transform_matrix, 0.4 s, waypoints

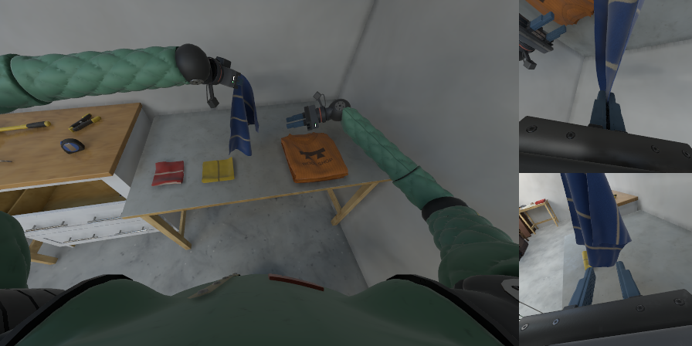R 789 -134 1065, 6 94 -34, 100 -7 0, 34. L 773 75 1255, 71 -46 -53, 54 84 0, 2. Base. Head 0 53. Camera 139 0 1555, 60 0 -80, 0 -100 0
right matrix: 0.022 0.998 0.063 0.789 0.344 -0.067 0.937 -0.134 0.939 0.001 -0.345 1.065; gripper: 0.034
left matrix: -0.443 0.542 0.715 0.773 0.287 0.841 -0.459 0.075 -0.850 0.002 -0.528 1.255; gripper: 0.002
base: 0.000 0.000 0.000
head: 0.000 0.919

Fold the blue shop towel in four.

right matrix: 0.108 0.951 0.289 0.734 0.329 -0.309 0.892 -0.119 0.938 -0.001 -0.347 1.048
left matrix: -0.443 0.542 0.714 0.774 0.287 0.841 -0.459 0.075 -0.849 0.002 -0.528 1.255; gripper: 0.004
head: -0.001 0.919
